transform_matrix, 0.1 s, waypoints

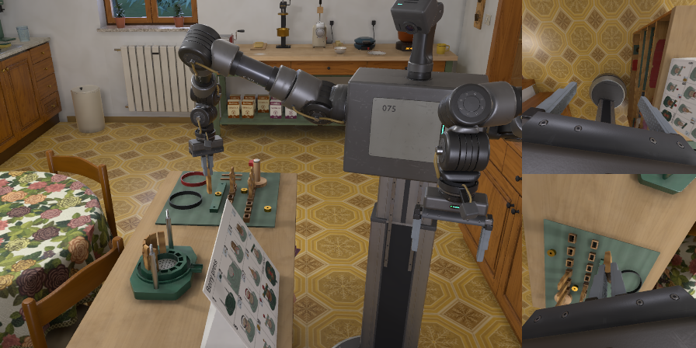R 16 -668 211, 0 0 -100, 70 -72 0, 8. L 538 107 380, 0 0 -100, 0 -100 0, 110. Base. Camera 1434 46 932, -85 -31 -42, -33 94 -2
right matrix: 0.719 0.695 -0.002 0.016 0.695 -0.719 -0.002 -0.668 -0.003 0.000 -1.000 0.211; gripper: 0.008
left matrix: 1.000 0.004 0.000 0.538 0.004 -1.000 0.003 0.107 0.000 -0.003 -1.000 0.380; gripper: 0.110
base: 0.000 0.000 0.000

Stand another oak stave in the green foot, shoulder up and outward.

right matrix: 0.495 0.869 0.002 0.114 0.869 -0.495 0.001 -0.670 0.002 0.001 -1.000 0.241; gripper: 0.000
left matrix: 1.000 0.006 -0.001 0.538 0.006 -1.000 0.002 0.107 -0.001 -0.002 -1.000 0.380
base: 0.000 0.000 0.001
